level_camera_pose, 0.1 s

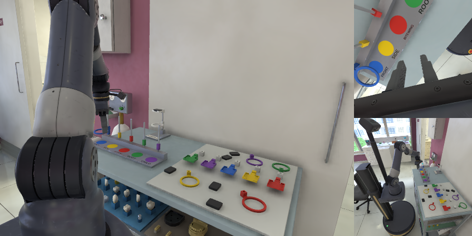R -286 264 832, 7 100 3, 28 1 -96, 31. Base. Camera 383, 1 24 97, 100 -4 0
R429566458507600503528501404031 B500500500

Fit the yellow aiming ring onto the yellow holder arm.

R437566445506600499497499400031
